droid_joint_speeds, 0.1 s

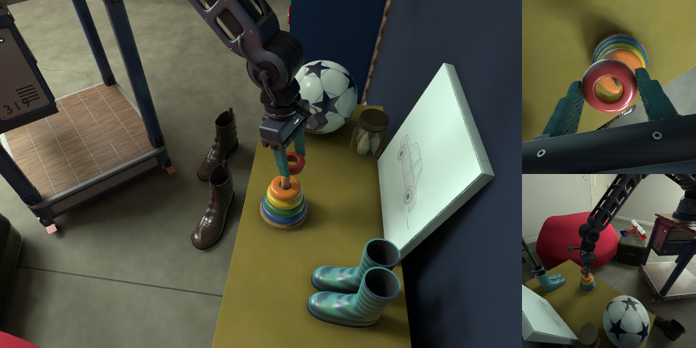R joints -22 71 4 63 -8 33 10, 1013 317 643, 20 7 -98, 34 -94 0, 56. Camera 1389 -37 1187, -53 39 -75, 59 80 -1

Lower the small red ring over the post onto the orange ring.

[0.01, 0.00, 0.00, 0.00, 0.00, -0.01, -0.01, 0.62]
